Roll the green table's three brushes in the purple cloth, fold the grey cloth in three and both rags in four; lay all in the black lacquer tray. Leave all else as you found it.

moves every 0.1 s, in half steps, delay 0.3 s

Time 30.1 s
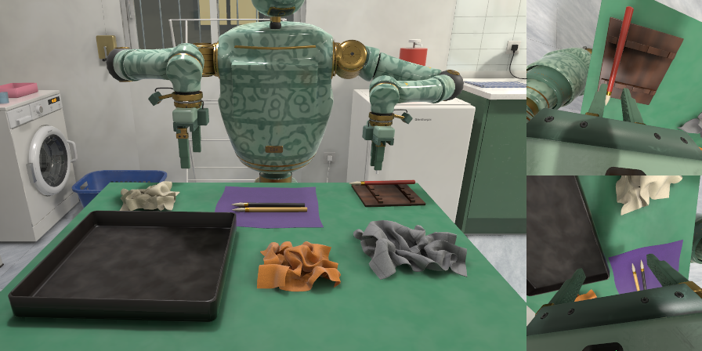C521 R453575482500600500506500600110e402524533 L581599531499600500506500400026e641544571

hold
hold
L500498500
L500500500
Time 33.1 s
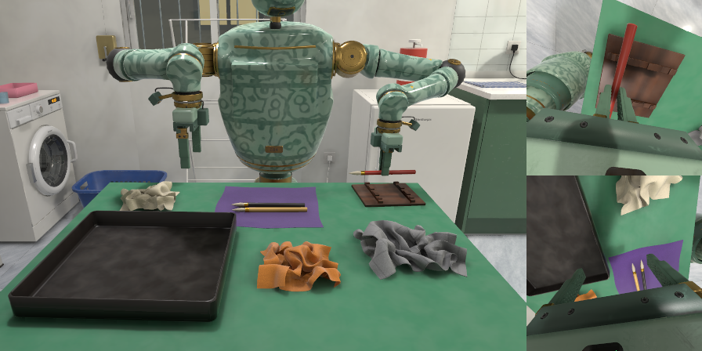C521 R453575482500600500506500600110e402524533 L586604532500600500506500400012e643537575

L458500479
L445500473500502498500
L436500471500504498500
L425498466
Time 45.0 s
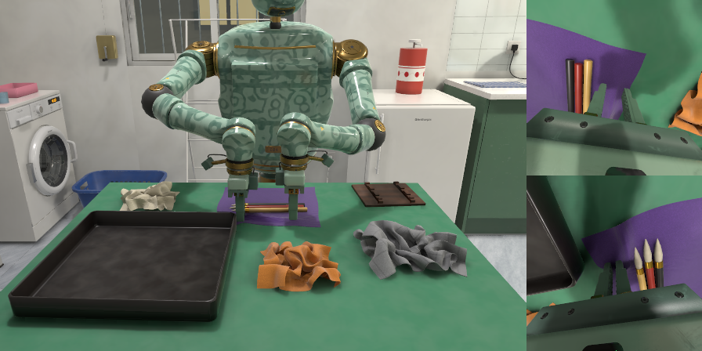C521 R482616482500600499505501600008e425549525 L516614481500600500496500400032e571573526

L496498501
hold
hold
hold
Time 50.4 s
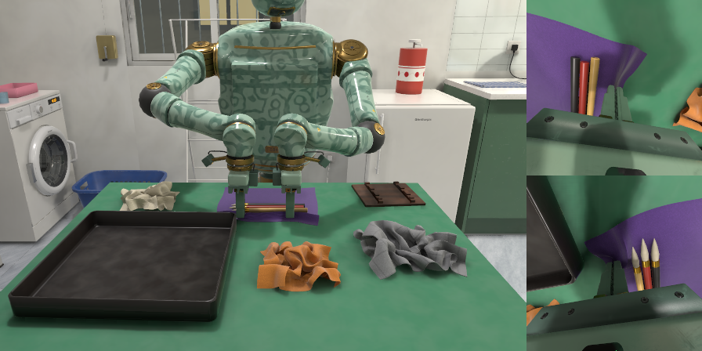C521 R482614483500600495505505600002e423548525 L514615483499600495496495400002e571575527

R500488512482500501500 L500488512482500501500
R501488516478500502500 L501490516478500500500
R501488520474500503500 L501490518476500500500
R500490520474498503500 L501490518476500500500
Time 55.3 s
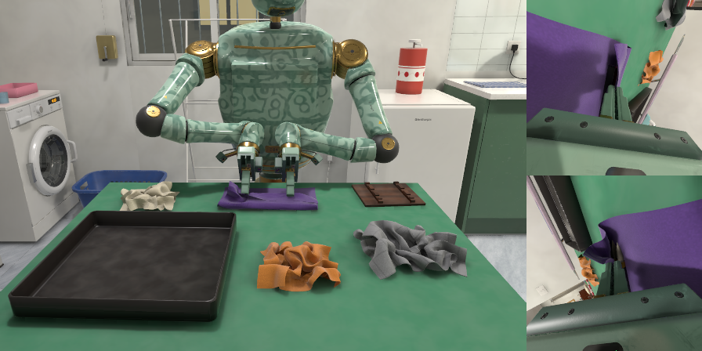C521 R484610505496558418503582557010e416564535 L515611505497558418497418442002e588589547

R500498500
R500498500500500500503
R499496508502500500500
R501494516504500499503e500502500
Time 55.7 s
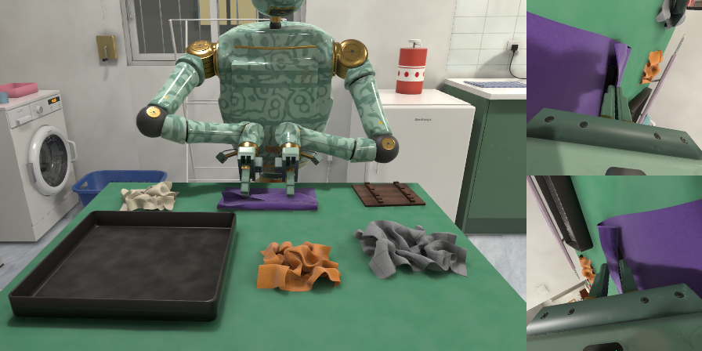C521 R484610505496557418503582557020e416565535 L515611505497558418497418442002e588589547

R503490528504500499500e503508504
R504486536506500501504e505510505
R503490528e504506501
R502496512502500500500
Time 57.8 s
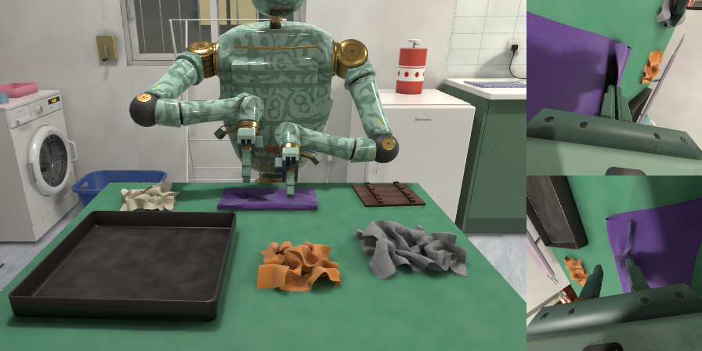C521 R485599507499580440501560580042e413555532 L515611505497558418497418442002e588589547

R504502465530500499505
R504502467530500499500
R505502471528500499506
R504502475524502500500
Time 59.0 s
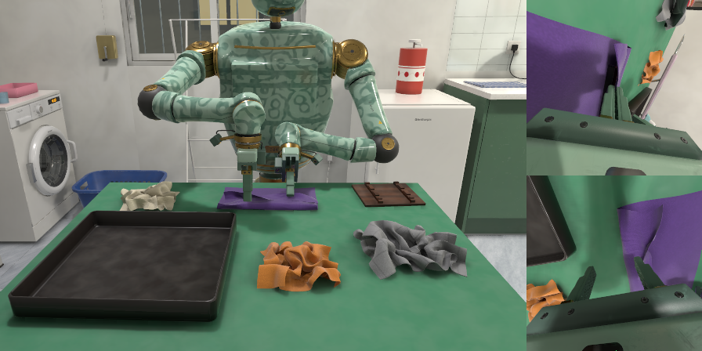C521 R487604490500600494501506600069e422550526 L515611505497558418497418442002e588589547

hold
hold
hold
L500498502500500500510
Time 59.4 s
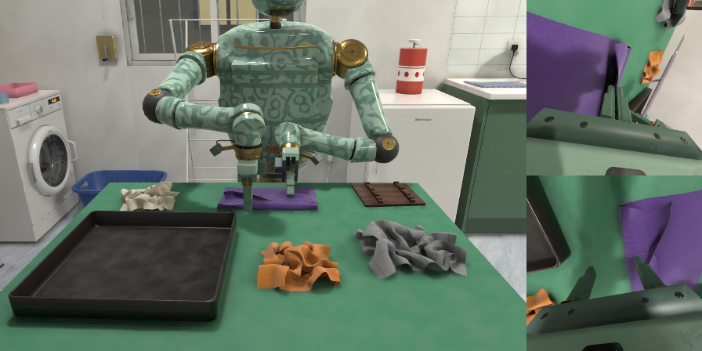C521 R487609489500600500501500600069e425552526 L515611505497558418498418442002e588589547

L500498502500500500508
hold
L500500500
L500500500498500500510
hold
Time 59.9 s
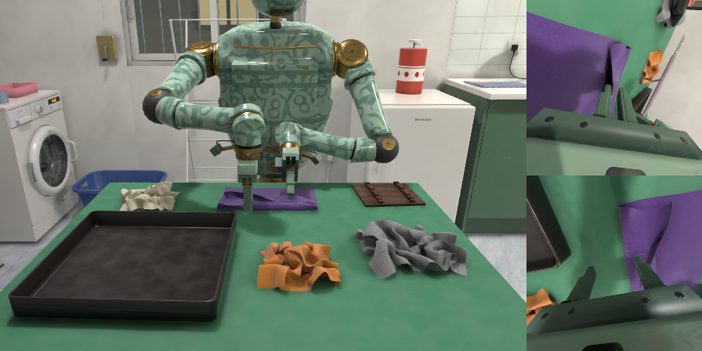C521 R487609489500600500501500600069e425552526 L515611505497558418497418442011e588589547

L500498500500500500500
hold
L499498504502500500500
L499496508504500499500
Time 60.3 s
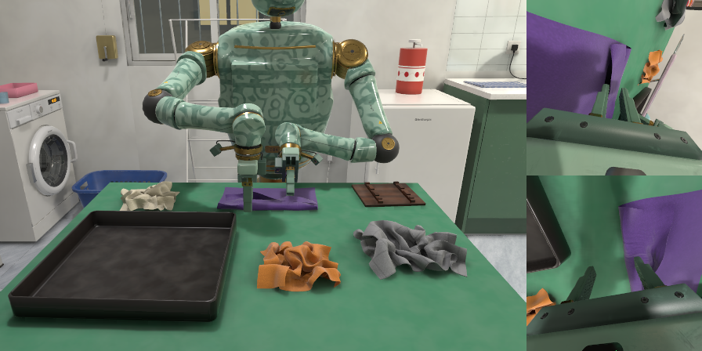C521 R487609489500600500501500600069e425552526 L515611505497557418498418443020e588589547

L502492514506500501503
L503490518508500501500
L501488520512500500500
L501484516514500500500
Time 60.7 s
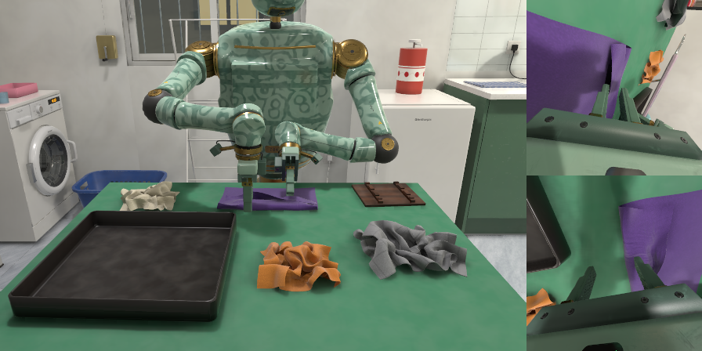C521 R487609489500600500501500600069e425552526 L515611506497559419497419442020e588589547

L502480510516500499503
L505476503518500499500
L504474499520500499500
L506468499522498498500e458520515
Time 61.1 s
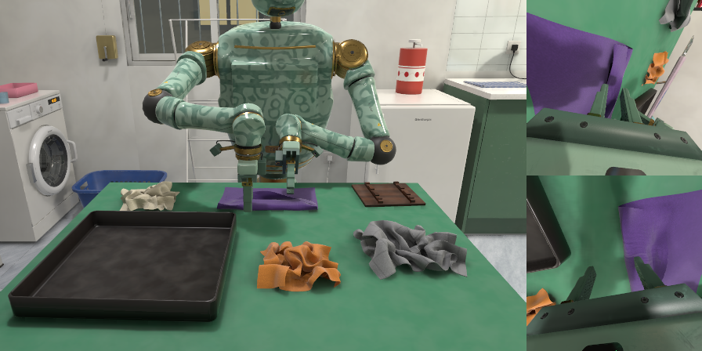C521 R487609489500600500501500600069e425552526 L516608509496565424497424435023e587592550

L506468499520498499504e447522523
L506474499518500499500e444524530
L504482499512500500500e455516524
hold
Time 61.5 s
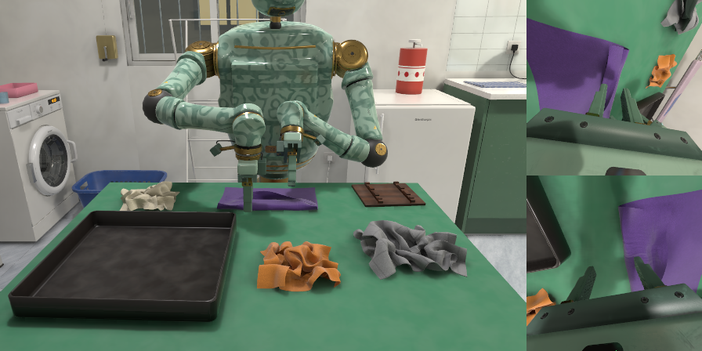C521 R487609489500600500501500600069e425552526 L517602509497576435497435424026e581595553

hold
hold
Le506494489
Le524480465
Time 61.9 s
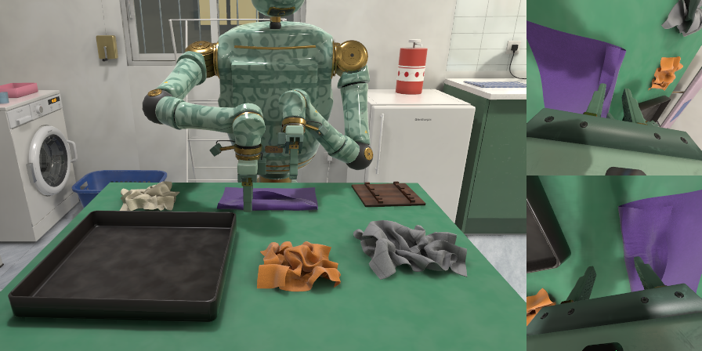C521 R487609489500600500501500600069e425552526 L518598509497582443497443418030e572599558

Le537466445
Le541454434
Le541446430
Le536436429
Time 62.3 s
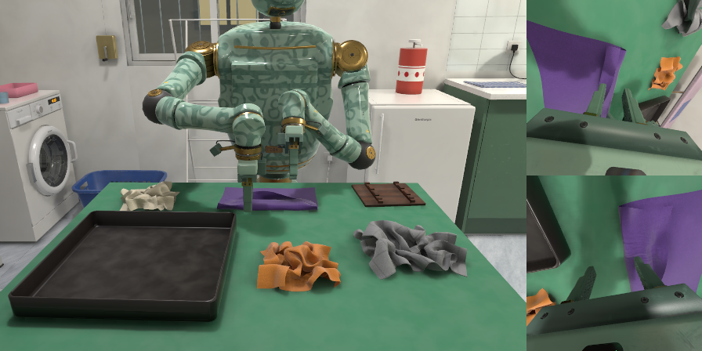C521 R487609489500600500501500600069e425552526 L518598509497582442497442418030e575597555

Le532428429
Le527422432
Le519416436
Le512414443
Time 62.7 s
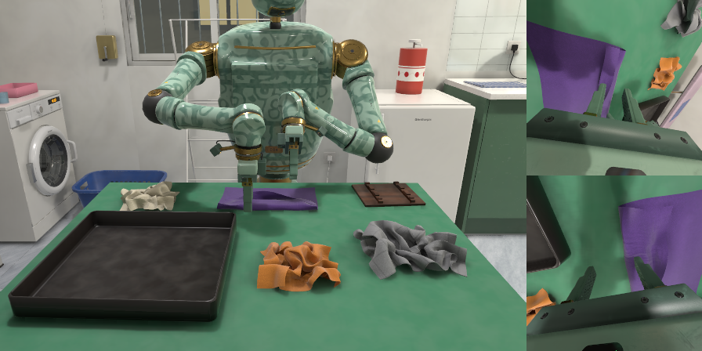C521 R487609489500600500501500600069e425552526 L518598509498581442497442419030e583585540

L500498500e506424454
Le502456475
hold
hold
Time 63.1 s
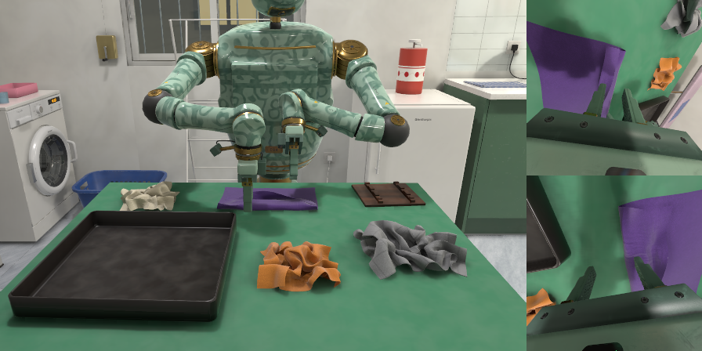C521 R487609489500600500501500600069e425552526 L518599509498582442497442419030e588568526

L502500487510500498508
L501502473520500499516
L502500463528498499500
L501500457535498500508
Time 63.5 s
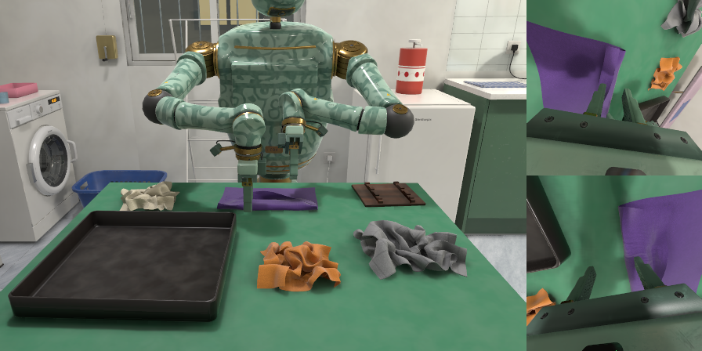C521 R487609489500600500501500600069e425552526 L518598509497582443497443418030e588562523

L502502453536498500500
L502502455535498500508
L501502461531498501500
L500504467527498501500
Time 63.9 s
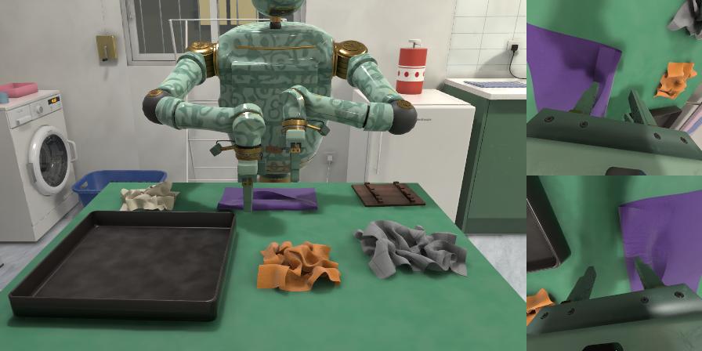C521 R487609489500600500501500600069e425552526 L518599501499592461497461408054e590559521

L502512475522500500500
L503518483518500499503
L502526487514500500500
L500530488510500500500
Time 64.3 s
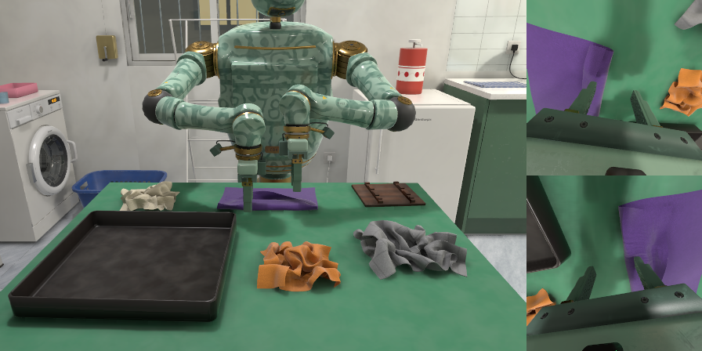C521 R487609489500600500501500600069e425552526 L518600492500599484499484401062e587557520

L501526492508500501500
L501520496506500501500
L502512498
L500504500500500500500
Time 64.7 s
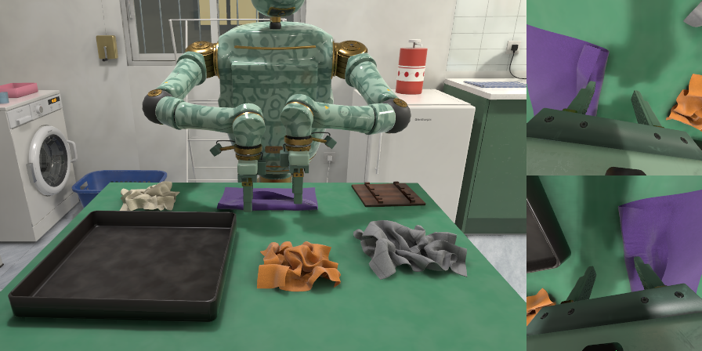C521 R487609489500600500501500600069e425552526 L519606489500600497499497400065e584558519

hold
hold
R500500502 L496506501
R502502502 L494512501
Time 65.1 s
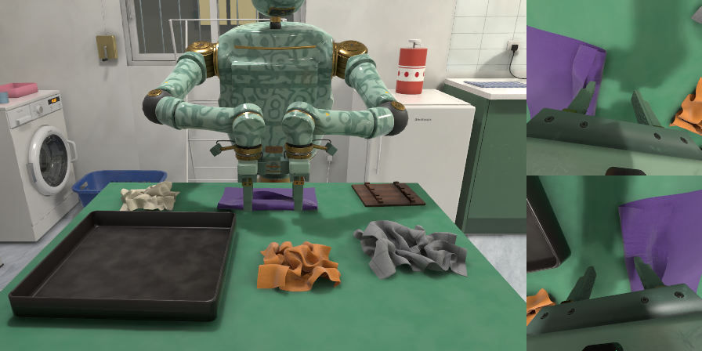C521 R487609489500600500501500600069e425552526 L519609488500600500498500400065e583560520

R502504500 L492514501
R500504502 L492510501
R501502506 L495506505500500500500
R500500510 L500502510e499508506
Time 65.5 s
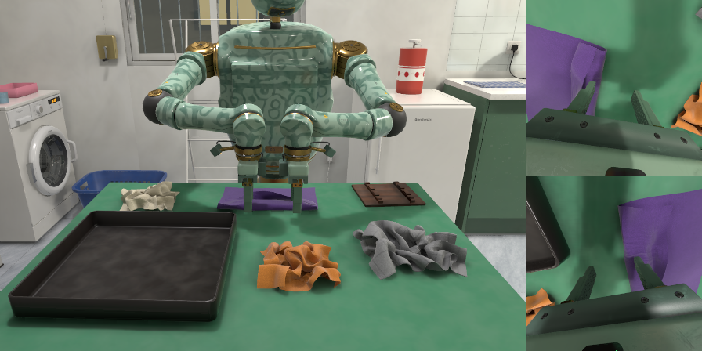C521 R487609489500600500501500600069e425552526 L518611488500600500499500400065e582561520

R500498514 L501498516
R501498518 L502498522
R501500520 L502498524
R501500520 L502498524
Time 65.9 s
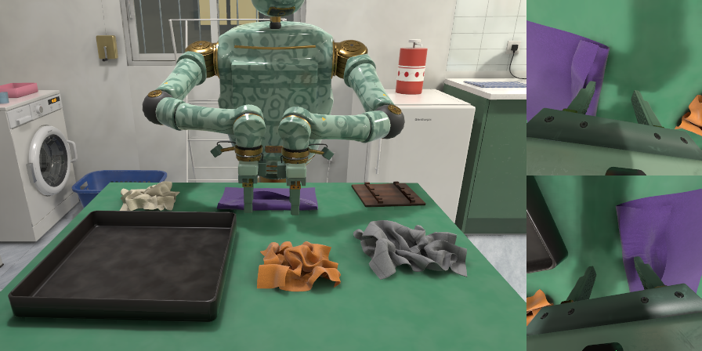C521 R487610490500600500501500600069e425553526 L517612489500600500499500400065e581562521

R501498520 L502498522
R501498518 L501498520
R501500516 L501498520
R501502516 L501498520
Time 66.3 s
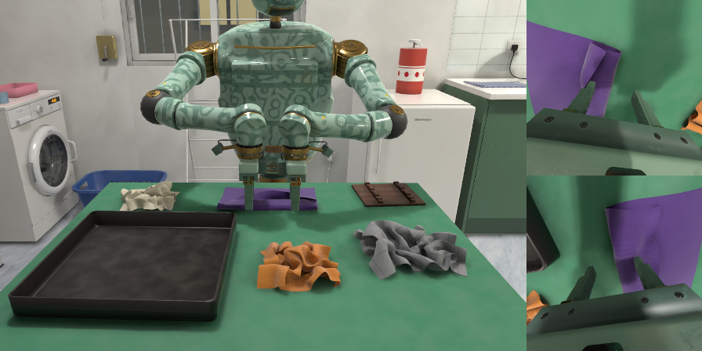C521 R488610494500600499501501600069e423553527 L517612494500600500499500400065e583563522

R501502516 L501498518
R500502514 L499498516
R500502512 L500502514
R502506510 L500504512
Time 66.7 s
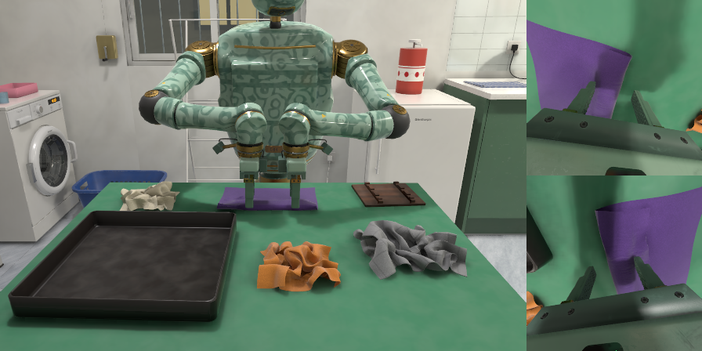C521 R488610498500600500501500600069e422553527 L518611498500600500499500400065e585563522

R502510510 L500508510
R502510510 L501510508
R499508508 L501508508
R499508506 L501506506
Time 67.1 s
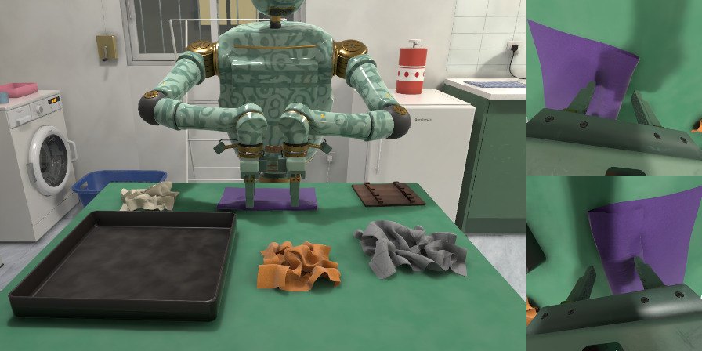C521 R488612500500600500501500600069e421554528 L518612501500600500499500400065e586563523

hold
hold
hold
R500498498500500500494 L500498498500500500496
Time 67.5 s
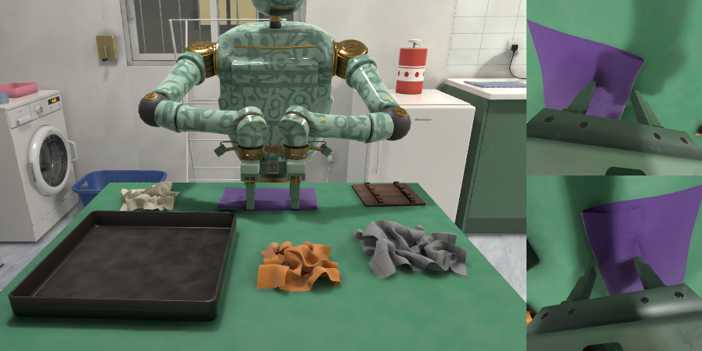C521 R488614502500600500501500600069e421555529 L518614502500600500499500400065e586564524

R499496496500500500487 L499496496500500500490
R501494496 L499494496
R501494496 L500494498
R500498498 L500500498
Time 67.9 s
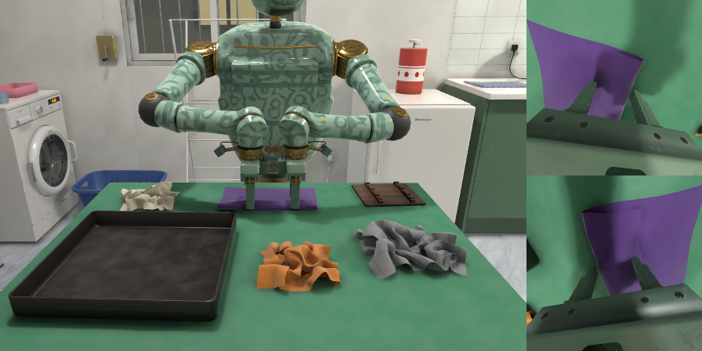C521 R488613501500600500501500600055e421555529 L518614502500600500499500400054e586564524

R500504500 L500504500
R500508500 L500508502
R500510502 L500512502
R500510502 L500510500
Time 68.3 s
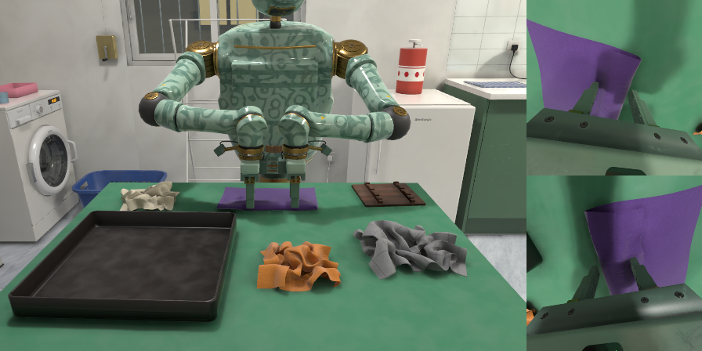C521 R488613500500600500501500600056e421555528 L518614501500600500499500400055e586564523

R500506502500500500494 L500506500500500500494
R500502502 L500502502
R500500502500500500492 L501500504500500500489
R501500504 L501500504
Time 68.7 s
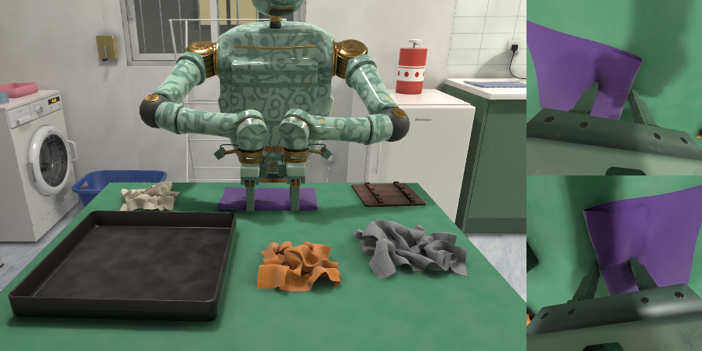C521 R488615500500600500501500600056e422556529 L518616501500600500499500400055e586565524

R499500506500500500492 L501502506500500500492
R499500506
L501502506
R500500502 L501502504
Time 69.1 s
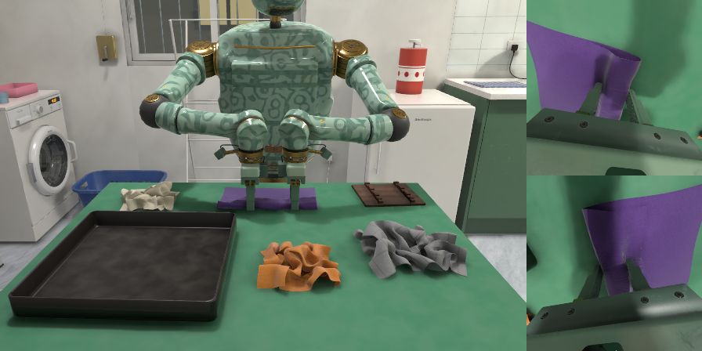C521 R488615501500600500501500600039e422556529 L518616502500600500498500400039e586565524

R500500502500500500490 L500500502500500500490
R500500502500500500490 L500500502500500500490
R500500502500500500490 L500502502500500500490
hold
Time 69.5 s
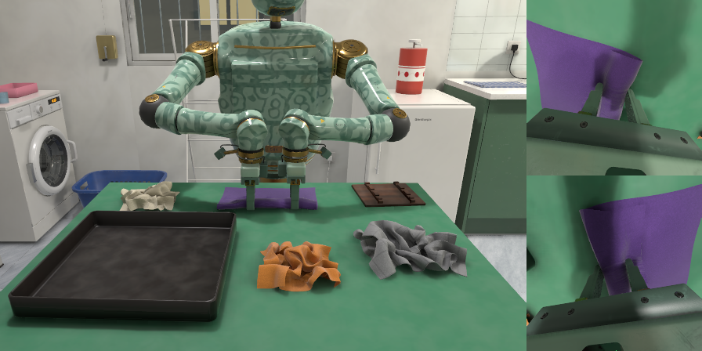C521 R488615501500600500501500600038e421556529 L518616502500600500499500400038e586565524

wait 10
R500494500498500500500 L500496502
R500488500496502501500 L500490502498500500500
R500484500494502499500 L500486500496500499500
R498482500494502499500 L500482500494502499500
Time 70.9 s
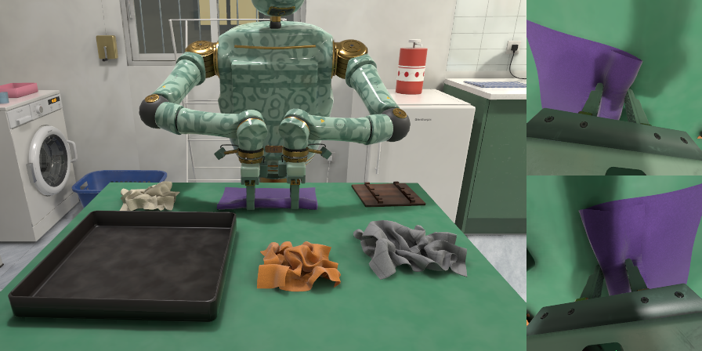C521 R488615502500600500501500600038e421556529 L518616502500600500499500400038e586565524

R498480498494500499500 L500482498494502499500
R500482498492500499500 L500484498492500499500e502500500
R500484498490500500500 L500486498488502500500
R500484498486502498500 L500486498486502500500
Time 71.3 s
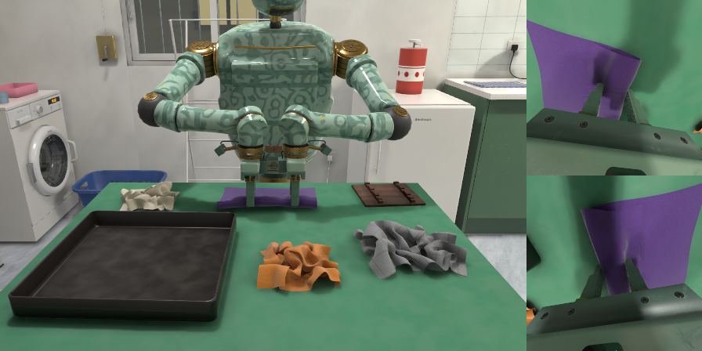C521 R488613502500600496502504600038e420555529 L518613502500600497498497400038e587564523

R500484498482502499500 L501486496482502499500
R502486498480500500500 L501488496480502500500
R501488496475500498500 L501488496476502500500
R499488496471500499500 L499488496473502499500
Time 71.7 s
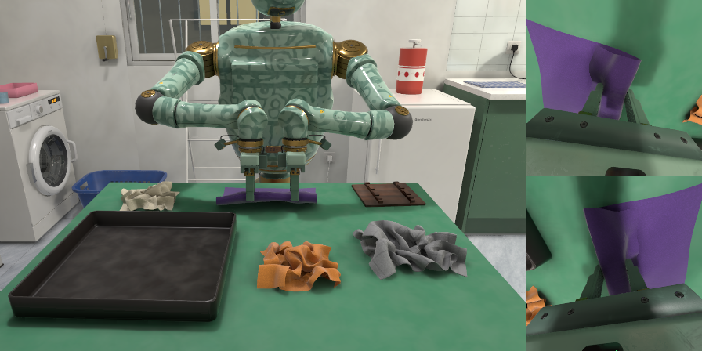C521 R488609501500599488502512599038e419553529 L518610501500599488498488401038e588563523

R498488498472500501500 L499488496471502499500
R500488498470500501500 L499490496469502499500
R499490496470500501500 L501490496469502499500
R499488496469500499500 L501490496469502499500
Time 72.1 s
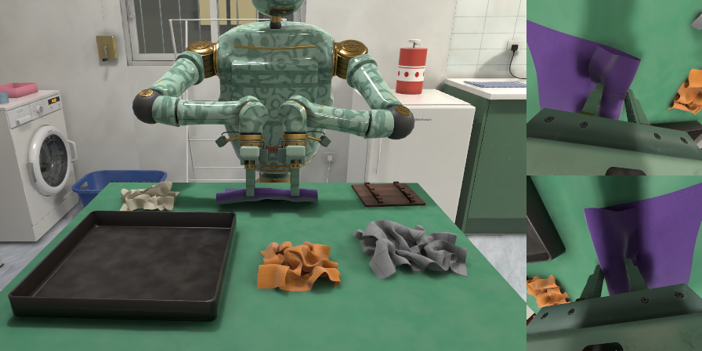C521 R488607500500595470504530595038e417553529 L518607500500595470497470405038e589564524

R500490498469500499500 L499490496471502499500
R500490498472500501500 L499492496471502499500
R502492498472500501500 L500494498473502499500
R502492498472498501500 L502494498471500499500
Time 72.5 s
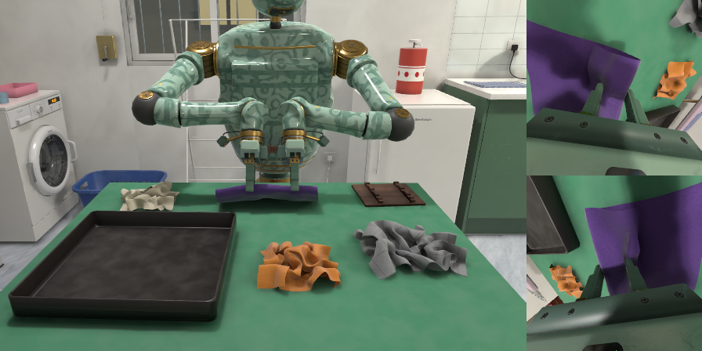C521 R488604499499586449504551586038e416555530 L518605499499586449496449414038e590566525

R500492498472498501500 L500494498471500499500
R500492498470500501500 L499494496471502499500
R500492498470500501500 L499494496469502499500
R502492500470498501500 L502494498469502499500
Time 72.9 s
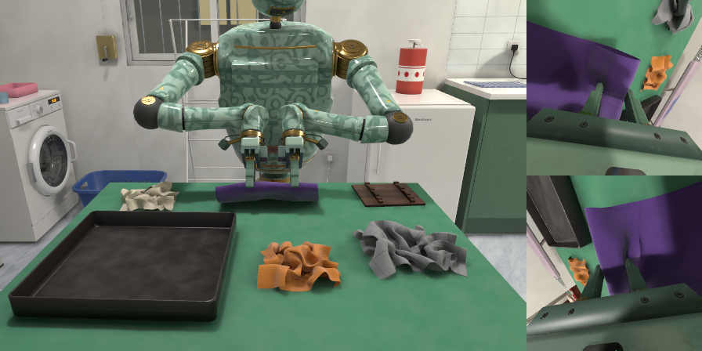C521 R488603499499573432505568573038e417558532 L518603498499573432496432427038e590569527

R502492500470498501500 L500494498469500499500
R502494500470500501500 L500494498471500499500
R500494500472500501500 L500494498473502499500
R500494500474498501500 L500496498475502498500
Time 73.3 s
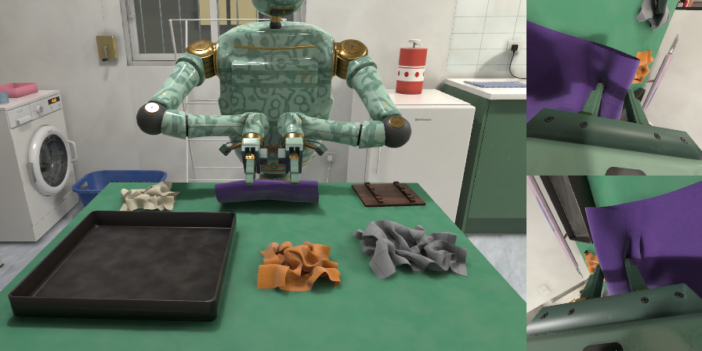C521 R488601498498556417504583556038e418563534 L518602497498556417496417444038e589572529

R502494498478498502500 L500496498478500500500
R502494500480500501500 L500498498480500500500
R500496500484500501500e508506501 L500498498484500499500e493500497
R502496500488500500500 L500498500487500498500
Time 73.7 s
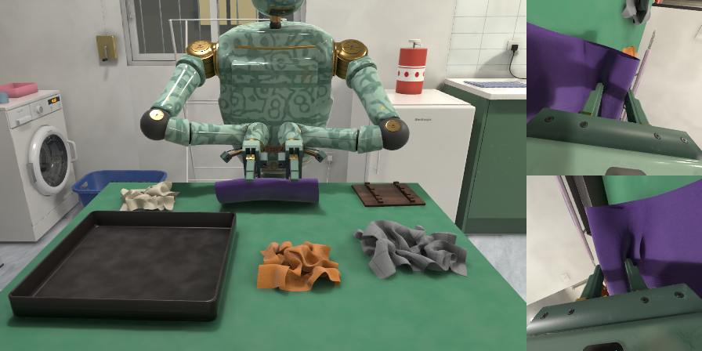C521 R488600498497537407504593537038e419567536 L518601497497537407496407463038e589574530

R502496500492498499500
R500498502
hold
hold
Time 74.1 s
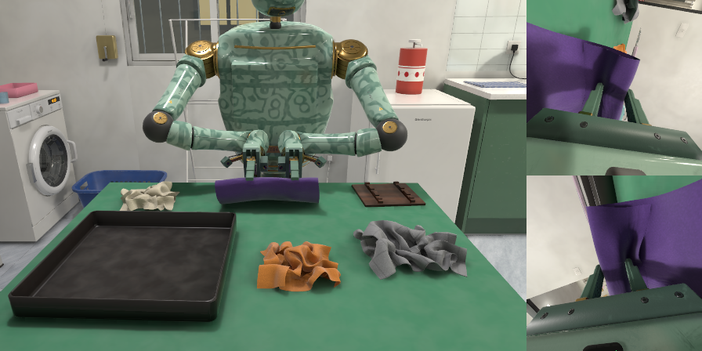C521 R488599497497525403504597525038e421569536 L518600496497525403497403476038e588574530

hold
R500498502500500500500
R500498502500500500510
R500498502500500500506
R501498504500500500518
hold
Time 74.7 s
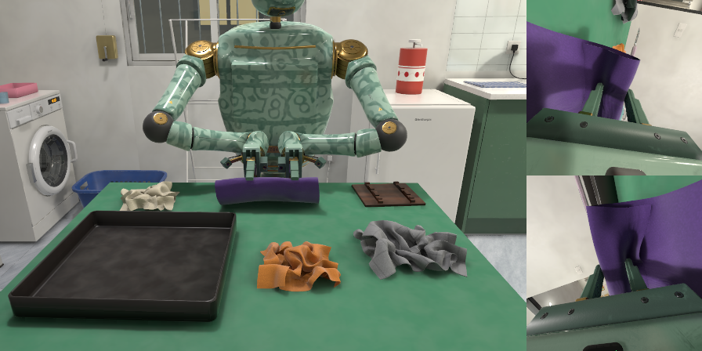C521 R488599497497524403504597524038e420569536 L518600497497524403497403476038e587575531

R501500504
R501498504504500499500
R501498504508500501500
R501496506516498499500
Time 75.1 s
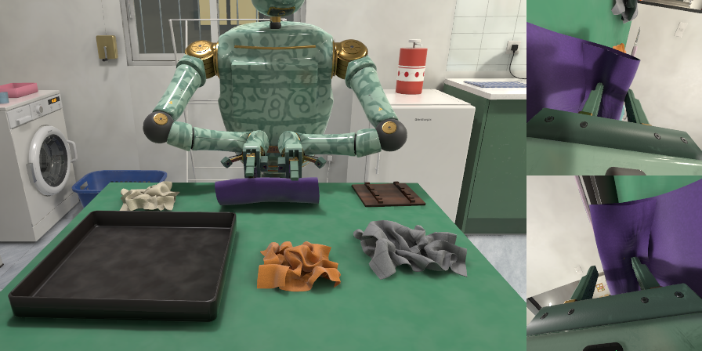C521 R488599498497524403504597524066e420569536 L518600497497524403496403476038e587574530

R501496506522498500500
R503496504528500499500e494484491
R503496504532500498500
R503494504535500500500
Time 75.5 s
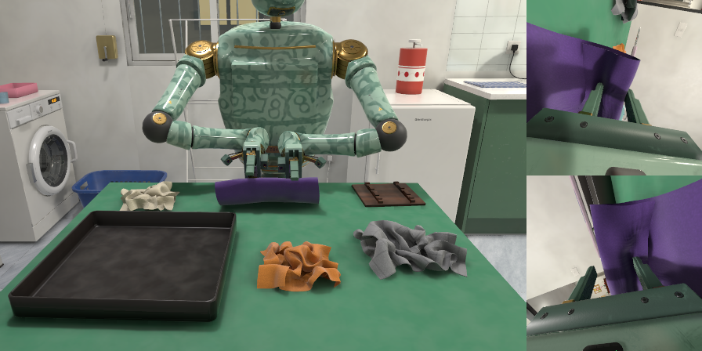C521 R488599498498531405504595531066e420569536 L518600496497524403496403476038e587574530

R501494504535500500500
R501496504534500498500e494476489
R503498504532500498500
R502498502530500499500
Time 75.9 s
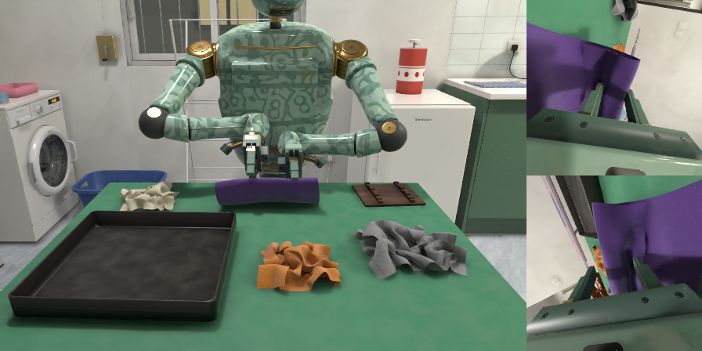C521 R489598499498552415504585552066e418565535 L518600496497524403496403476038e587575530

R500498500528498499500
R498498498528498499500
R500498498528500499500
R500498498528500499500
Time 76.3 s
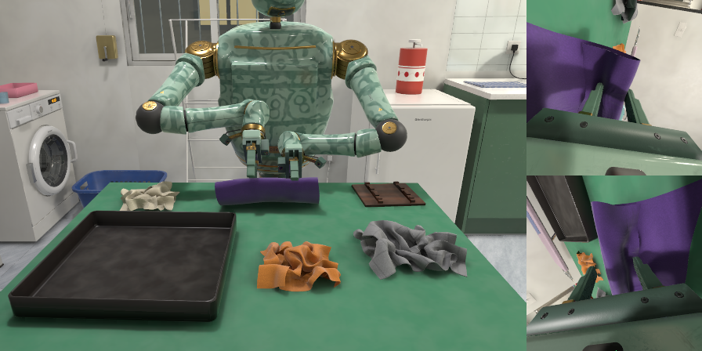C521 R489598500499572430505570572066e417561533 L518600496497524403496403476038e587575530

R500500498526500499500
R499498496526500499500
R500498498528500499500
R500500500528500499500
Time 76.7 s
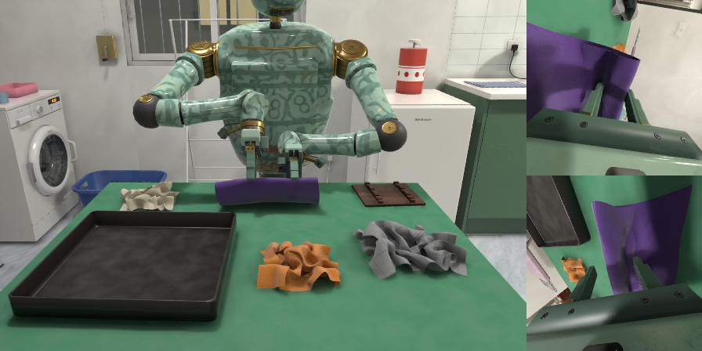C521 R489597499501585447504553585066e416556531 L518600496497524403496403476038e587575530

R500498500528498499500
R500498500528498499500
R500500500530500499500
R500502500534500498500
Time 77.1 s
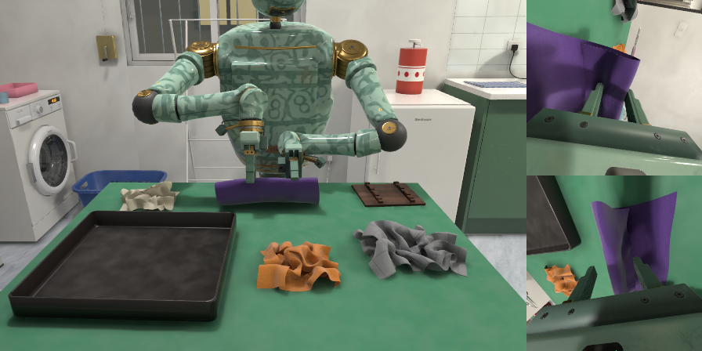C521 R489597499501594466505534594066e417553529 L518600496497524403496403476038e587575530

R500504500534500498500
R500504500535500500500
R500504500533500500500
R500506500528500499500
